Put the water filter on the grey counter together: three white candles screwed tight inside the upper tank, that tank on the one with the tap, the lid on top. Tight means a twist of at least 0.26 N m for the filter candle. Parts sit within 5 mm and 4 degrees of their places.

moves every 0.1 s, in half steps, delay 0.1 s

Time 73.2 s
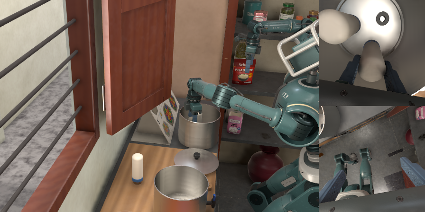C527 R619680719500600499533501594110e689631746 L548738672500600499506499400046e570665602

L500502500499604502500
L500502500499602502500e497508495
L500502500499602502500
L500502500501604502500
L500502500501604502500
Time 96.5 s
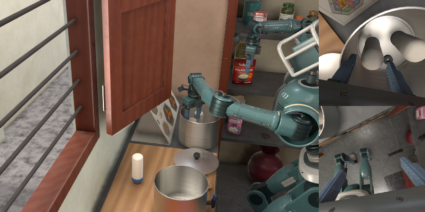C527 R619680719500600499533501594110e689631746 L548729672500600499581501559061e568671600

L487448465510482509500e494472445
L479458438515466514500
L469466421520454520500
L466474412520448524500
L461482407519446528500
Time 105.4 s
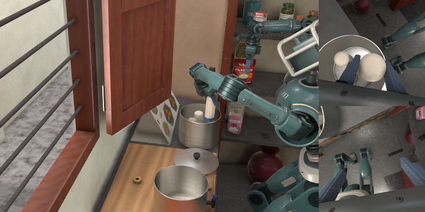C527 R619680719500600499533501594110e689631746 L571712674542586530558499419046e571652588

L501578498
L500554500
L502528501
hold
hold
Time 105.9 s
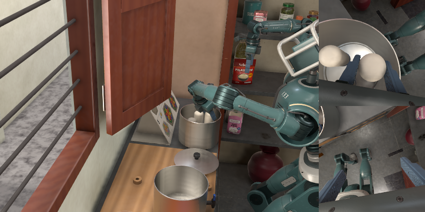C527 R619680719500600499533501594110e689631746 L571728674543585530558499419046e569658589

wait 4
L498498499
hold
L500498500
hold
L500500500
L499514502
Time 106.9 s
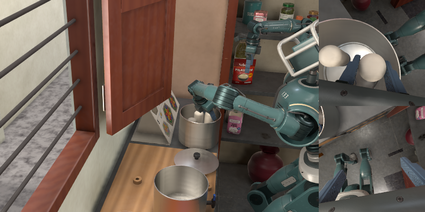C527 R619680719500600499533501594110e689631746 L571728674543585530558499419046e569658589

L501528502
L501530502
L500524500
L498518499
L498514499
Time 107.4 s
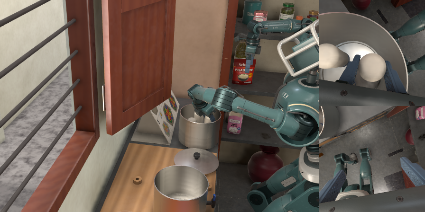C527 R619680719500600499533501594110e689631746 L571734674543585530558499419046e568661590

L500514500
L500512500
hold
L500500500500500500500
hold
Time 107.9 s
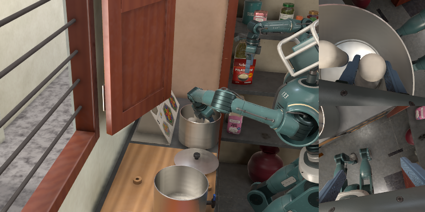C527 R619680719500600499533501594110e689631746 L571737674543585530558499419046e568663590

hold
L500502500500500500515
hold
hold
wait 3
L500500500496500507500
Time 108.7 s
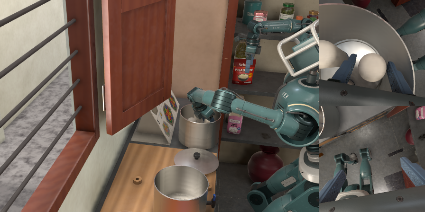C527 R619680719500600499533501594110e689631746 L571737674543585530558499419061e568663590

L499500498487500519500
L497500497483500526500
L495502497480500530500e528446541
L495502497476480529500
L495502497474444526500
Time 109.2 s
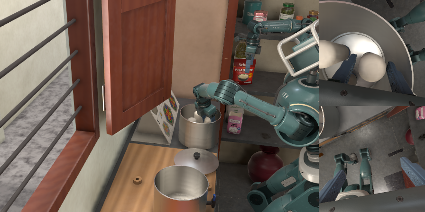C527 R619680719500600499533500594110e689631746 L570738673524596517560499420061e574650599

L497502497473422524500e550442551
L497500495470414519500
L497500497474412512500
L498500499486412505500
L500500500498432501500
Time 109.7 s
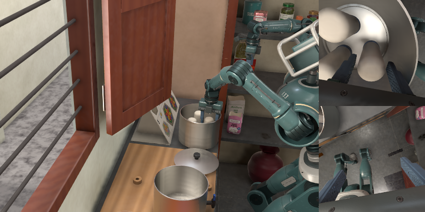C527 R619680719500600499533501594110e689631746 L569738672500600499598500482061e587639614

L500498500502468501500
L500500500500492500500
hold
hold
hold
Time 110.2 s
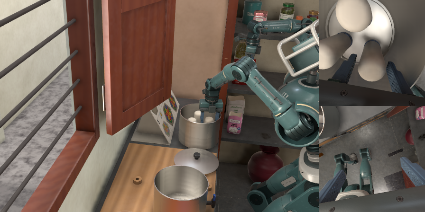C527 R619680719500600499533501594110e689631746 L569738672500600499600501506061e589638615

L502500501501500498475
L501500502501508498500
L501500502502544499500
L502500501502582501500
L502500501500600500500e466526474
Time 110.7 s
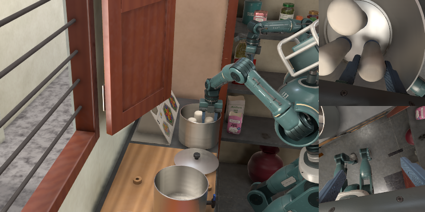C527 R619680719500600499533501594110e689631746 L569738673500600499596500474046e586640613

L502500501500604500500e457538466
L502500501500604500500
L500500500500602500500
L502500501500602500500
L502500501500602500500
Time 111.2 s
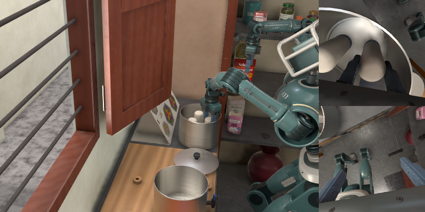C527 R619680719500600499533501594110e689631746 L569738673500600499531499405046e577649606

L502500501500604500500
L502500501500604500500
L502500501500604500500
L502500501500602500500
L502500501500602500500e490516491
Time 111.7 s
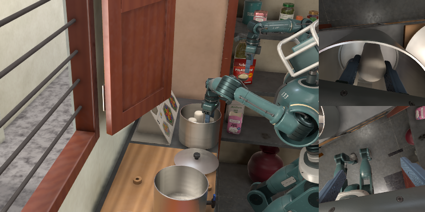C527 R619680719500600499533501594110e689631746 L569738673500600500439500421046e573655603

L502500501500604500500
L502500501500602500500
L502500501500602500500
L502500501500604500500
L502500501502604501500e493516494
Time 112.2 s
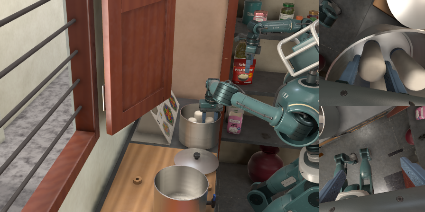C527 R619680719500600499533501594110e689631746 L569738673500600500400500507046e570661601

L502500501502602501500
L502500501500602500500
L502500501500604500500
L502500501502604501500e495512495
L502500501502604501500
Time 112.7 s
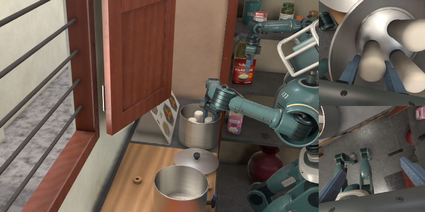C527 R619680719500600499533501594110e689631746 L569738673500600500450500587046e569665600

L501500502502604501500
L501500502502602501500
L501500502502602501500
L501500502502604501500e498508499
L501500502502604499500
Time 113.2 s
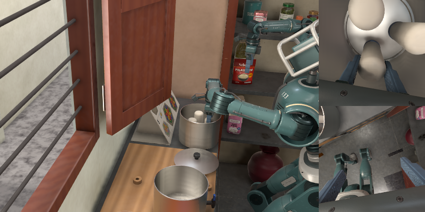C527 R619680719500600499533501594110e689631746 L569738673500600500545500589046e568669599

L501500502502602499500
L501500502502596501500
L501500502502560499500
L501500502501522498500
hold
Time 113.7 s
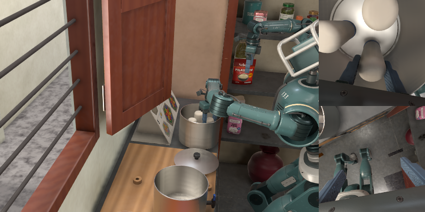C527 R619680719500600499533501594110e689631746 L569738673500600500590500543046e568671599

hold
L502500501502498501512
L500500500502492501500
L498500499500452500500
L498498499500412500500e503484503
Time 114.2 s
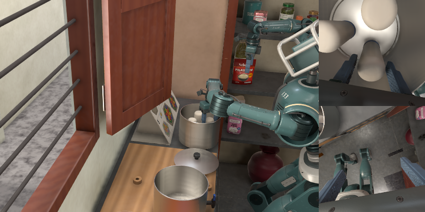C527 R619680719500600499533501594110e689631746 L569738673499600501583500556058e568671598

L500498500500394500500
L502500501501390498500
L500500500501390498500
L500498500500390500500e505482503
L500498500500390500500
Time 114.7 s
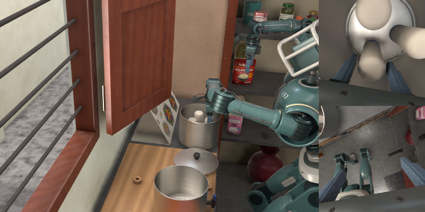C527 R619680719500600499533501594110e689631746 L569738673500600500494500600058e569666599

L500500500500390500500
L500500500500392500500
L500500500500390500500
L500500500500390500500e507480506
L500500500500390500500
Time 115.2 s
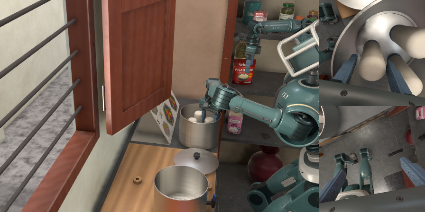C527 R619680719500600499533501594110e689631746 L569738673500600500411500546058e570662601

L500500500500390500500
L500500500502390501500
L500500500502390501500e509478505
L500500500500392500500
L500498500500390500500
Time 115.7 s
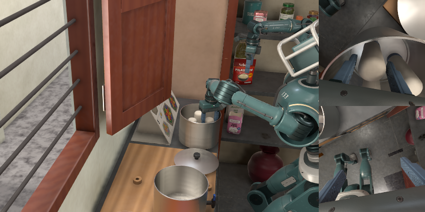C527 R619680719500600499533501594110e689631746 L569738673500600500416500446058e572657602

L500500500501390498500
L500500500501390498500e512476509
L500500500500390500500
L500500500500390500500
L500500500500392500500
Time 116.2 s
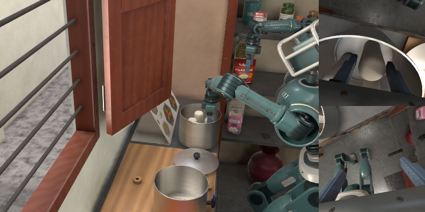C527 R619680719500600499533501594110e689631746 L569738673500600500504500400058e575651605

L500500500500390500500
L500500500500390500500
L500500500500392500500
L500500500500392500500e525472521
L500500500500390500500
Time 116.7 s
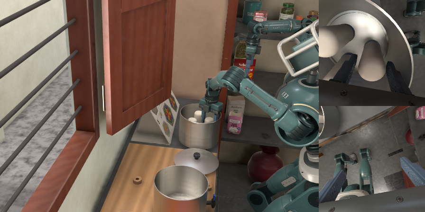C527 R619680719500600499533501594110e689631746 L569738673500600500588500453058e581644609

L500500500501398498500
L500500500501436498500
hold
hold
hold
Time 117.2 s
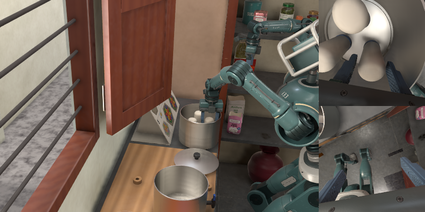C527 R619680719500600499533501594110e689631746 L569738673500600500600500501058e584641612

L500500500499500502478
L500500500498508501500
L500500500498546499500
L500500500500586500500
L502500501501606498500
L502500501499608498500
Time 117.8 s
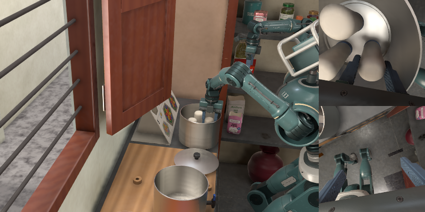C527 R619680719500600499533501594110e689631746 L569738673499600499591500458046e581644609

L502500501499608498500
L500500500499608498500
L500500500499608498500
L500500500498608499500
L500500500496610499500
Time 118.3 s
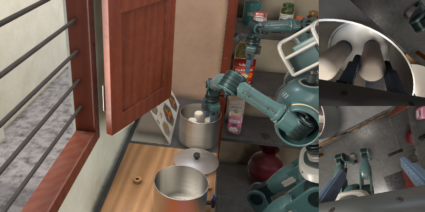C527 R619680719500600499533501594110e689631746 L569738673500600500511500401046e575652604

L500500500496608499500
L500500500496608499500e492518498
L500500500496608499500
L500500500496608501500
L500500500496608501500
